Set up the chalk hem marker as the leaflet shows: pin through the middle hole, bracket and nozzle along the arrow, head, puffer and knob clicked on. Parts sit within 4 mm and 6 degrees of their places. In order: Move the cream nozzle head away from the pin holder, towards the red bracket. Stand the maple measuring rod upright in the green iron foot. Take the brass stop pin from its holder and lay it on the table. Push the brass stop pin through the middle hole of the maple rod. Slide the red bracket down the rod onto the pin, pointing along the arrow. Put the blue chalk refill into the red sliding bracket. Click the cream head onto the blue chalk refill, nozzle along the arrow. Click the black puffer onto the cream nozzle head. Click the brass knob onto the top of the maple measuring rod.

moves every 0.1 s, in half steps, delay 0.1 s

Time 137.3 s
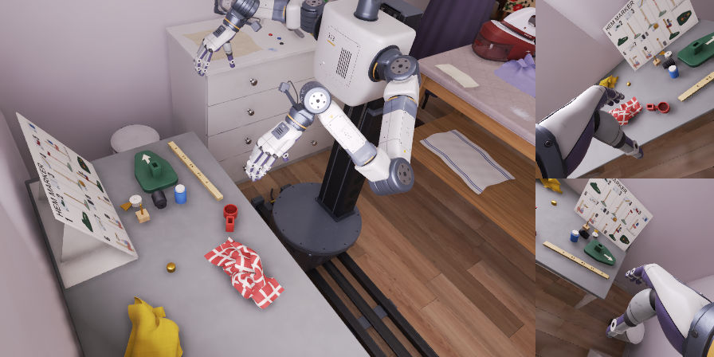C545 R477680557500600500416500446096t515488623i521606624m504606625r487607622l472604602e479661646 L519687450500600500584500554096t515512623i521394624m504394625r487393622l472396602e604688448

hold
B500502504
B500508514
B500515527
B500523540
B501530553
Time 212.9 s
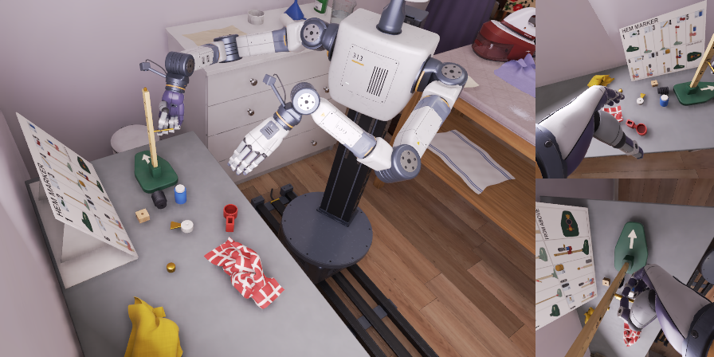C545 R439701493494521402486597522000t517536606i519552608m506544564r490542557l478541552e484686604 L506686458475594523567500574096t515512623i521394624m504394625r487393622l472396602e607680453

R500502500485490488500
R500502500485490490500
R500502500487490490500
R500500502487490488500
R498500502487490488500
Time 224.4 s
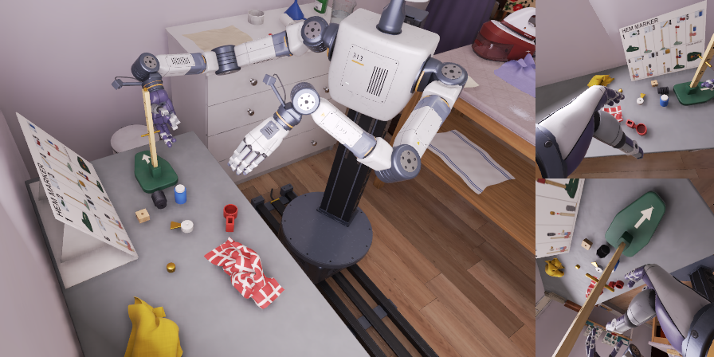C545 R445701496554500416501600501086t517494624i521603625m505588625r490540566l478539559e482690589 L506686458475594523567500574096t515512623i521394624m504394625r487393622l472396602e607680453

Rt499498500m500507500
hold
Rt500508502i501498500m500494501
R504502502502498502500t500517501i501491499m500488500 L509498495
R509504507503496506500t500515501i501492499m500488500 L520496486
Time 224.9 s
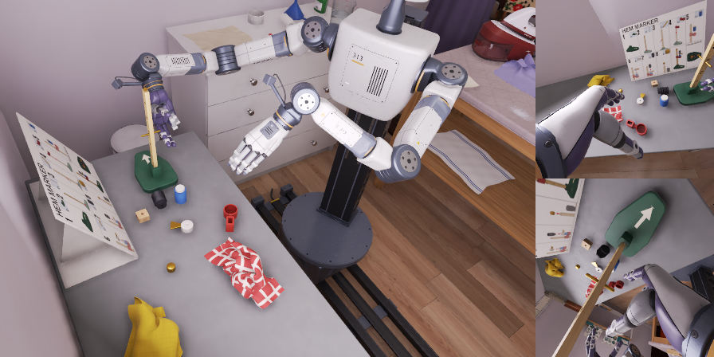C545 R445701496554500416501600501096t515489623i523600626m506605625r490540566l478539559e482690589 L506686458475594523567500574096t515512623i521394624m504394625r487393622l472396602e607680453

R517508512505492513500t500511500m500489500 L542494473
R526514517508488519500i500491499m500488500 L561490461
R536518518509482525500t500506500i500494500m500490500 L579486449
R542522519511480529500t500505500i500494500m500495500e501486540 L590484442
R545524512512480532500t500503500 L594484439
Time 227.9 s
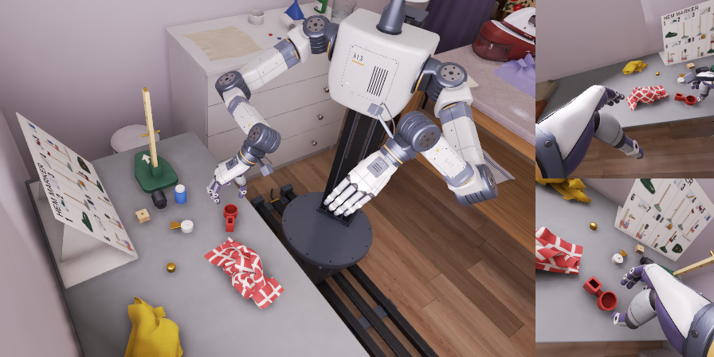C545 R495730457503600499404503473057t515511624i524583625m506583625r490540566l479539559e492692544 L564676420475594523567500574096t515512623i521394624m504394625r487393622l472396602e658682439

R500508496
hold
R500500500500500500500
Re496492498
hold
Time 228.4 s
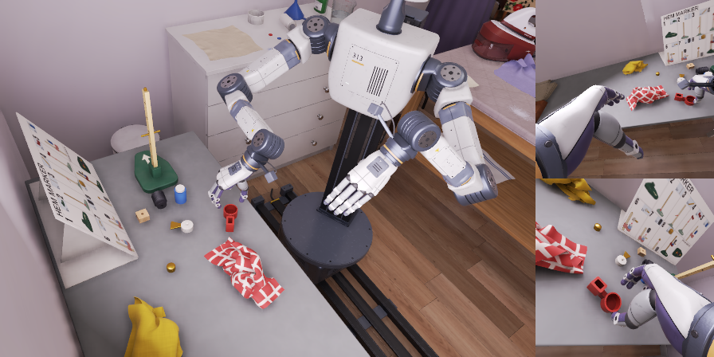C545 R495731456501600500404500471057t515511624i524583625m506583625r490540566l479539559e493692542 L564676420475594523567500574096t515512623i521394624m504394625r487393622l472396602e658682439

hold
hold
R500508500
R500518500500502500500
R502530500
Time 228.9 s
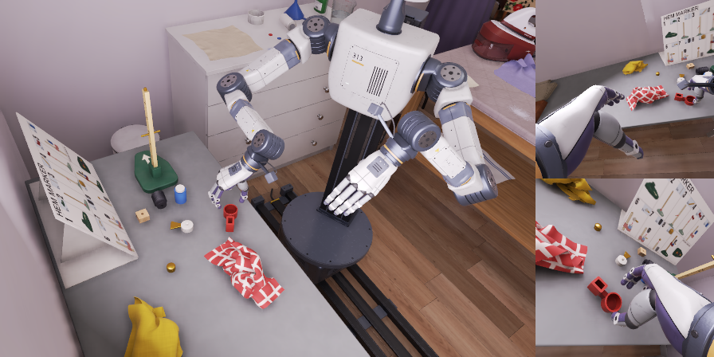C545 R495732455500600500404500472057t515511624i524583625m506583625r490540566l479539559e493691542 L564676420475594523567500574096t515512623i521394624m504394625r487393622l472396602e658682439

R502538500
R500538500
R500532500t500505500i500495500m500495500
R500520500
R500512500500498502500t500505500i500495500m500495500
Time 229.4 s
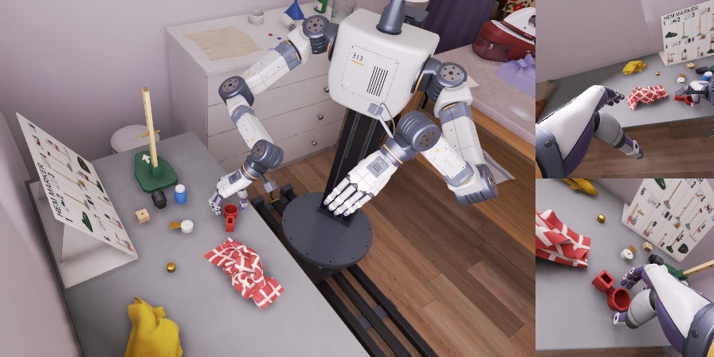C545 R496741455501600500404500472052t515513624i524580625m506581625r490540566l479539559e495695542 L564676420475594523567500574096t515512623i521394624m504394625r487393622l472396602e658682439

Rt500504500i500495500m500495500
Rt500504500i500495500m500495500
R498500500t500504500i500495500m500495500
Rt500504500i500495500m500495500
Rt500499500i500498500m500495500
Rt500502500m500499500
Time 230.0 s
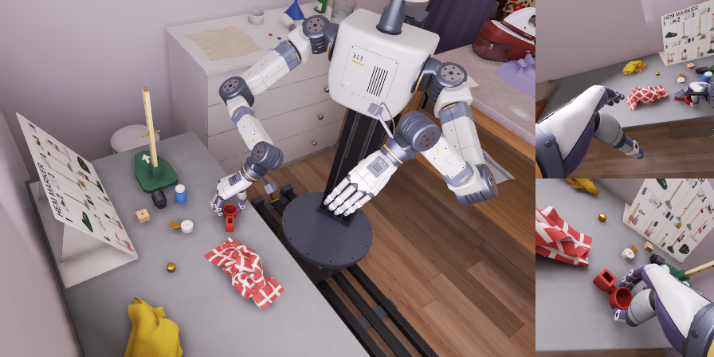C545 R496742455500600500404500471039t515518625i524572626m506572625r490540566l479539559e495696543 L564676420475594523567500574096t515512623i521394624m504394625r487393622l472396602e658682439

Rt500507499i499497499m500499499r500500499l500500499
Rt501513498i499496499m500498499r500500497l501500497
Rt501513498i499495499m500496499
Rt501512498i499493499m500494498r500500497l501501497
Rr500500497l501500497
R500494500l500500498
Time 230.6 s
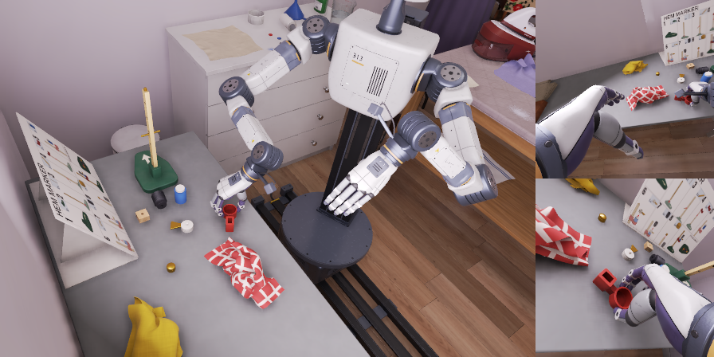C545 R496742455500600500404500471037t515520624i524572625m506572625r490540563l479539556e495696543 L564676420475594523567500574096t515512623i521394624m504394625r487393622l472396602e658682439

R500486500r500500497l500500498
R498470502
R493454505500498500500r500501497l500501498
R485434510500494500500e477468509
R478418515500492498500e470460514
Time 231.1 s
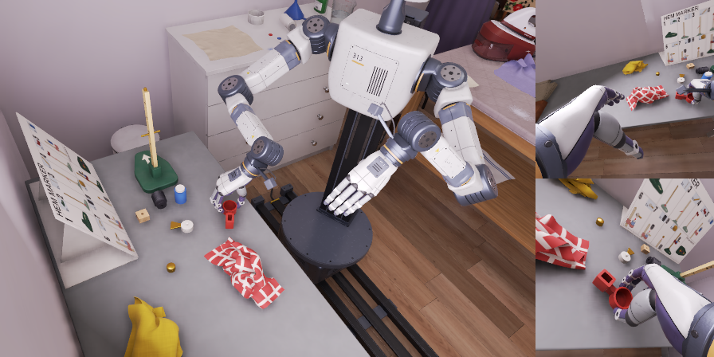C545 R495736456500600500404499471037t515520624i524572625m506572625r490540559l479540553e493694543 L564676420475594523567500574096t515512623i521394624m504394625r487393622l472396602e658682439

R467406520500490498500t501512498r499501498l500501499e465454520
R465402524500488500500e467454524
R461398525500488500500e466450528
R461398525500488500500
R458400527500488500500r500502499l500501499
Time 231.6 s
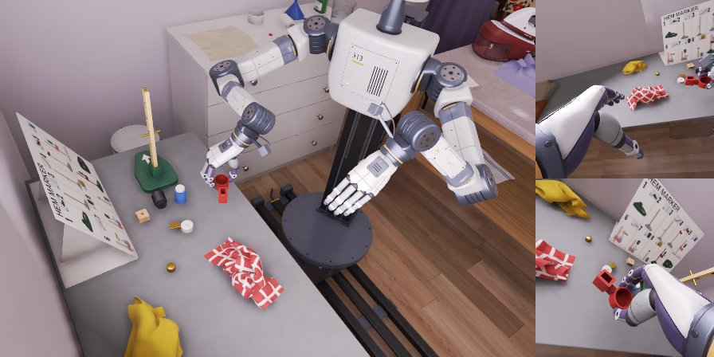C545 R487713461500600499407500462037t515520624i524572625m506572625r490542556l478541551e485682549 L564676420475594523567500574096t515512623i521394624m504394625r487393622l472396602e658682439

R456400529500486500500
R452402530500488500500
R452402530500488500500
R450406532502488500500
R448406534500486500500
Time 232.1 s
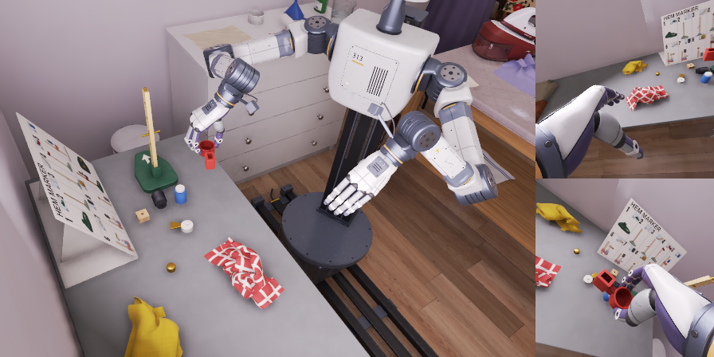C545 R475687469500600499412499452037t515520624i524572625m506572625r490543556l478542551e479671556 L564676420475594523567500574096t515512623i521394624m504394625r487393622l472396602e658682439

R445410536500488498500e486454529
R441412539500488500500e486450533
R437418541500488500500e491460527
R432424544500488500500e492468529
R428430546500488500500e492466529
